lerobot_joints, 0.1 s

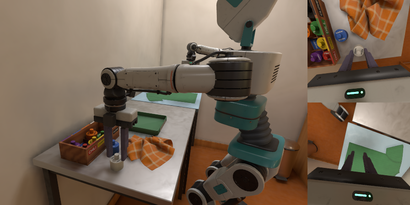R joints 102 45 -89 96 -80 99 -71, 476 -226 158, 0 0 -100, 84 54 0, 35. L joints 75 111 -81 101 -86 83 -76, 253 610 51, 0 0 -100, -92 -40 0, 42. Torso joints 292. Base. Camera -146 898 396, 62 -72 -31, -75 -66 4
{"right_j1.pos": 102.2, "right_j2.pos": 44.8, "right_j3.pos": -88.7, "right_j4.pos": 95.8, "right_j5.pos": -80.2, "right_j6.pos": 99.2, "right_j7.pos": -71.0, "right_grip.pos": 28, "left_j1.pos": 74.6, "left_j2.pos": 110.6, "left_j3.pos": -81.4, "left_j4.pos": 100.6, "left_j5.pos": -85.9, "left_j6.pos": 83.5, "left_j7.pos": -76.4, "left_grip.pos": 33, "t1.pos": 291.9, "forward.pos": 0.0, "left.pos": 0.0, "turn_left.pos": 0.0}

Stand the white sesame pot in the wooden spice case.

{"right_j1.pos": 102.2, "right_j2.pos": 44.8, "right_j3.pos": -88.7, "right_j4.pos": 95.8, "right_j5.pos": -80.2, "right_j6.pos": 99.2, "right_j7.pos": -71.0, "right_grip.pos": 28, "left_j1.pos": 74.6, "left_j2.pos": 110.6, "left_j3.pos": -81.4, "left_j4.pos": 100.5, "left_j5.pos": -85.9, "left_j6.pos": 83.3, "left_j7.pos": -76.4, "left_grip.pos": 2, "t1.pos": 291.9, "forward.pos": 0.0, "left.pos": 0.0, "turn_left.pos": 0.0}
